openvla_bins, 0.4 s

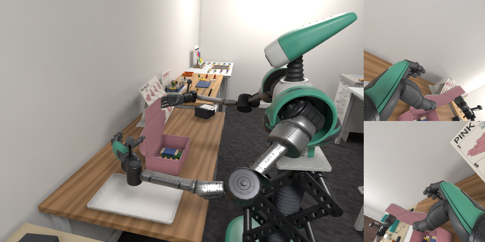R -77 -110 1299, -24 38 -89, -97 -10 22, 77, tips 15 1 125, 21 93 126, 4 93 126, -12 93 122, -27 92 108. L -202 62 900, 25 -39 88, 97 11 -23, 80, tips 15 0 125, 21 -94 126, 4 -96 125, -12 -96 122, -28 -98 106. Base. Camera 1437, 1 -92 -40

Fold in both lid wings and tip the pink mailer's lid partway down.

113 126 130 129 127 127 205 128 128 128 128 128 128 128 128 128 128 128 128 128 128 128 120 127 130 127 129 129 196 128 124 128 128 131 128 128 130 128 128 128 128 128 131 129 128 128 128
